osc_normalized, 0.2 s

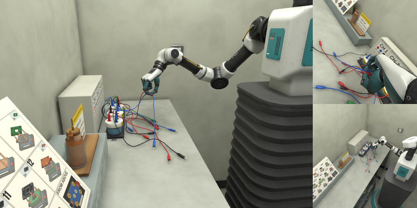R 498 -307 179, 4 11 -99, 84 54 9, 0, tips 18 40 107, 20 61 109, 6 46 63, -10 43 55, -22 42 50. Base. Camera 600 789 512, -11 -94 -33, -99 12 0

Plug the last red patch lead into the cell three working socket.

[0.074, -0.184, 0.236, -0.153, -0.096, 0.024, 1.00, -0.003, 0.000, -0.006, 0.000, 0.000, 0.000, 0.000, 0.000, 0.000, 0.000, 0.000, 0.000, 0.000, 0.000, 0.000, 0.000, 0.000, 0.000]
